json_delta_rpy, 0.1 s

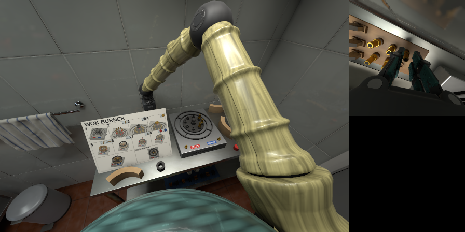R 782 59 71, 0 0 -100, 24 -97 0, 23. Base. Camera 132 -13 679, 71 -11 -69, -16 -99 0

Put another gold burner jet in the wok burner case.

{"arm": {"position": {"x": -0.2, "y": 0.4, "z": -4.5}}}
